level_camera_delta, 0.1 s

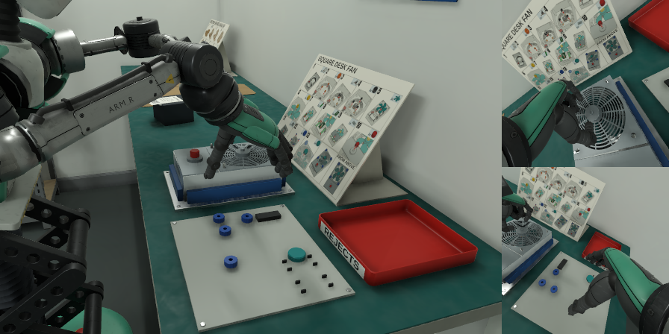R -6 266 581, -13 96 27, 91 1 41, 96, tips 15 -12 123, 21 106 124, 4 106 125, -13 106 122, -28 103 103. L -13 338 873, -4 100 -3, -90 -4 -43, 31, tips 16 -15 107, 16 -78 107, 6 -43 74, -10 -40 66, -22 -39 59. Base. Camera 433, 1 42 91, 100 -2 0

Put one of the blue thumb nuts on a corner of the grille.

R499503499500497499492t500512501i500493501m500492500r500492500l500492504 L497498504499501500499t499500500i500500500m500500500r500500500l500500500 B500500500
